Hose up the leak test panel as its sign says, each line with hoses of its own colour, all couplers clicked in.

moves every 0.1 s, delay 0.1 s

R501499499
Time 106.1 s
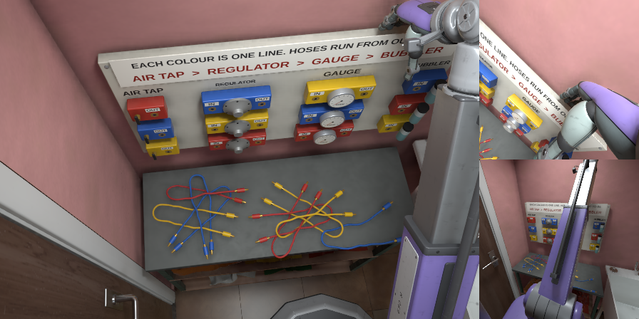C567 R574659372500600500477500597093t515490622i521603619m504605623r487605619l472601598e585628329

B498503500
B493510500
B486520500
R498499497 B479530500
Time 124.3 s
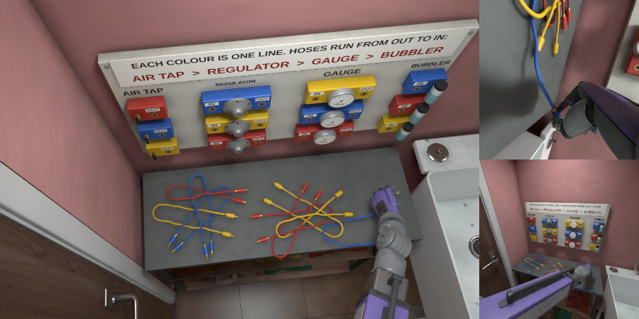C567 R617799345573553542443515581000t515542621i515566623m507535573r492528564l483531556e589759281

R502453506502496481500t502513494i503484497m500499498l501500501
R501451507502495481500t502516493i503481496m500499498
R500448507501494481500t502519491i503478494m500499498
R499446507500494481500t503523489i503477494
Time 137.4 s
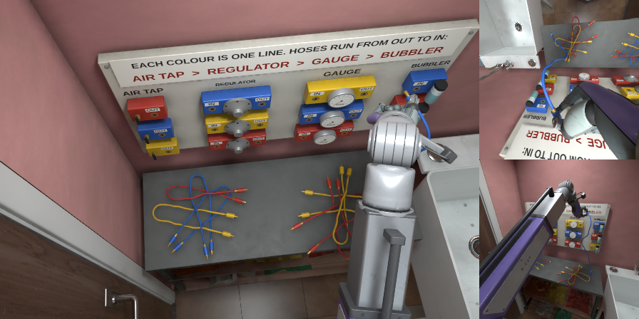C567 R588683355555511583483599498000t513543621i516565623m507533570r492528564l484531556e559661296

R511539490
R506540494t510524487i495477491
R502540498t515524487i500475491
R496539503
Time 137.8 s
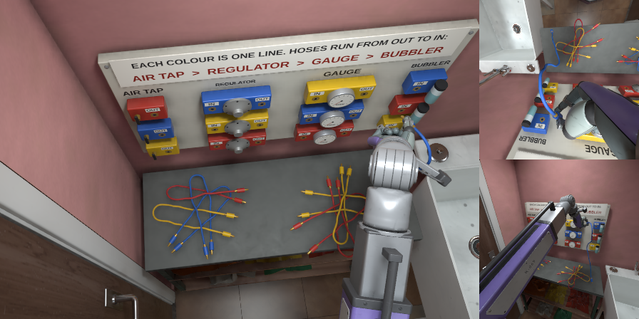C567 R591699352555511583483599498000t506544620i517564623m506533571r492528564l484531556e562675291

R491539508
R487536512i503471490
R484534515
R482533518
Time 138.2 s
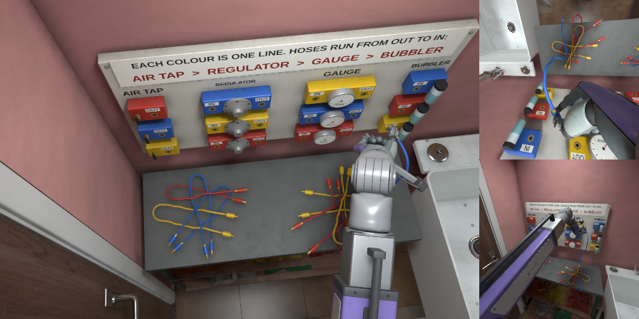C567 R587714356556511582483599498000t512544621i517566623m506533571r492528564l484531556e559688293

R481532519
R482529520
R484526521
R488521519
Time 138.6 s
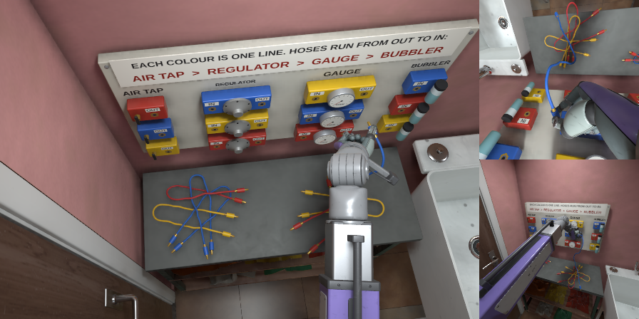C567 R580727364556511582483599498000t514543621i517566623m507533570r492528564l484531556e553699300

R492516515500499501500
R495509508
Rt506519491i502479494
R500499499t505511495i500487497
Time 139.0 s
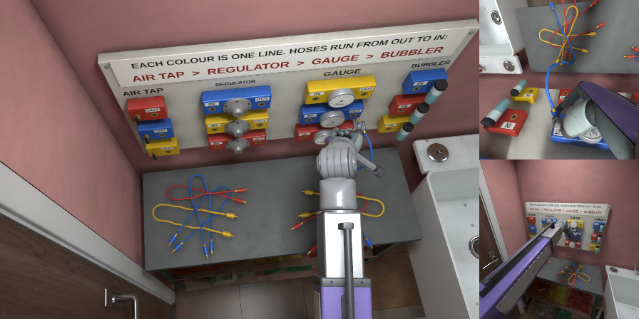C567 R577733370555511583483598498000t514543621i517566623m507533570r492528564l484531556e551705306

hold
Rt501512495
Rt499512495
hold
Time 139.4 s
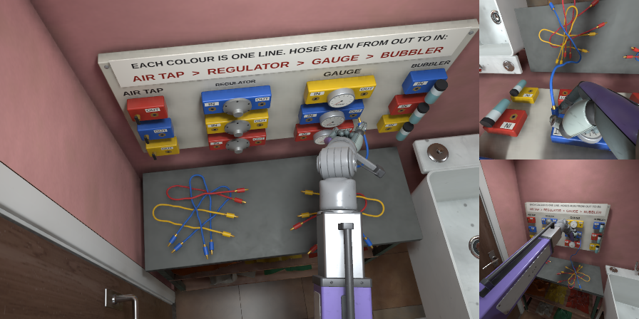C567 R577733370555511583483598498000t519542621i515566623m507533570r492528564l484531556e551705306

hold
Rt498512495
hold
hold
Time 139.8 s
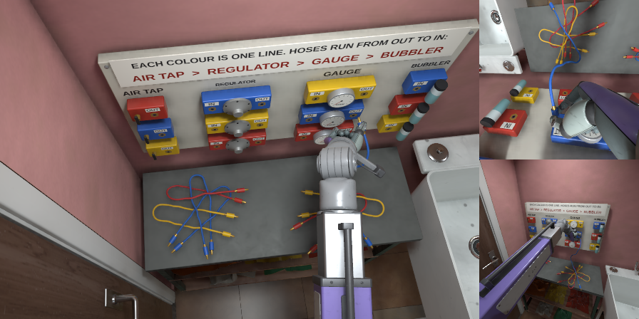C567 R577733370555511583483598498000t518542622i515566623m507533570r492528564l484531556e551705306

hold
hold
R499506504t498512494i502486497
R498511508
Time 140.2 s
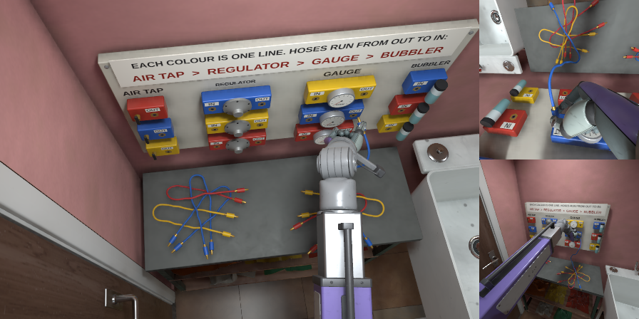C567 R577733370555511583483598498000t517542622i515566623m507533570r492528564l484531556e551705306

R498509508
R499502504
R498497501
R497496500
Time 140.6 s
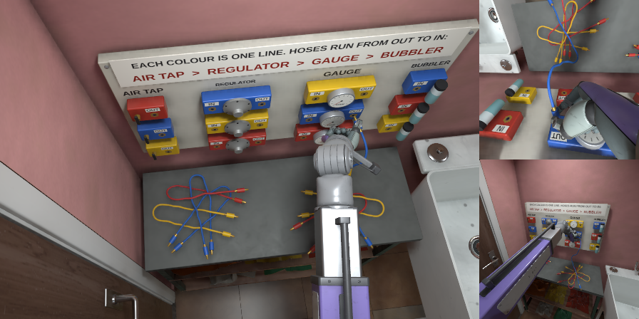C567 R576736373555511583483598498000t516542621i515566623m507533570r492528564l484531556e550707309

R497497501
R498497501
Rt498512495
Rt499513495i503484497
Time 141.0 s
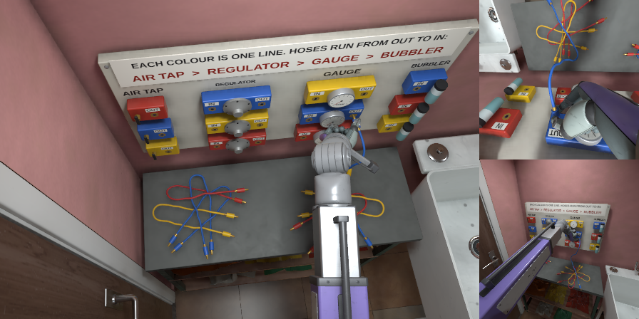C567 R575735373555511583483598498000t516542621i515566623m507533570r492528564l484531556e549706310

Rt499516493i503481495
Rt500518492i503478494
Rt501521490i504475493
Rt501524488i504473492
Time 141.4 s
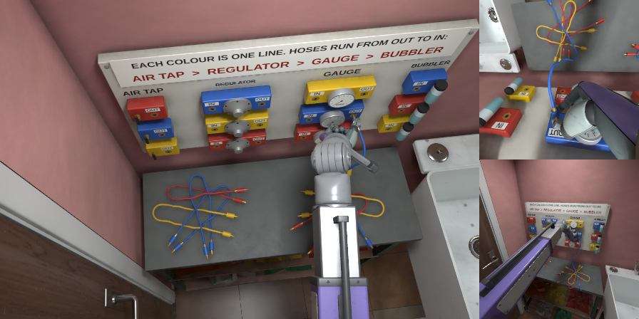C567 R575735373555511583483598498000t515542621i516566623m507533570r492528564l484531556e549706310

Rt502526486i504470490
R501500500t502524487i502474492
R501499500501497500500t504527485i505472490
R501497500501493500500
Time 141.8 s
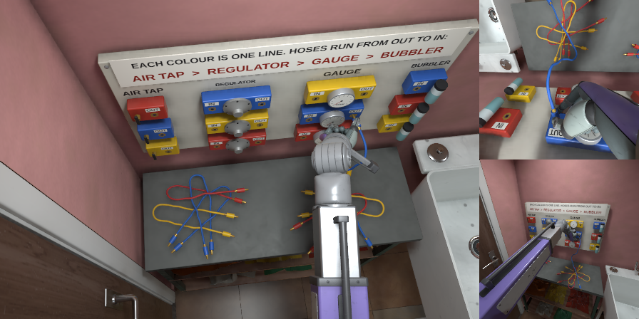C567 R575735373555511583483598498000t514542621i515565623m507533570r492528564l484531556e549706310

R501496500502490500500
R500497501502489500500
R499497503502491500500
R500497506
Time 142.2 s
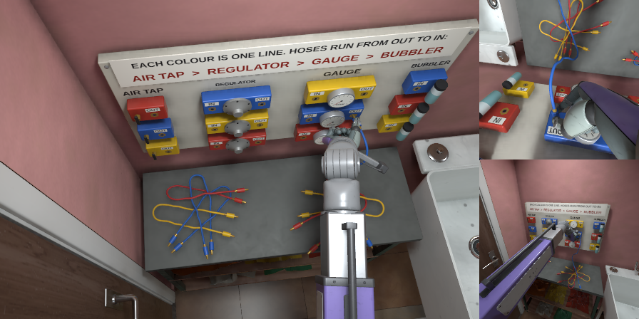C567 R575735374544510589483599498000t514543621i516565623m507533570r492528564l484531556e553706307

R500497507
Rt504524487i504470490
hold
hold
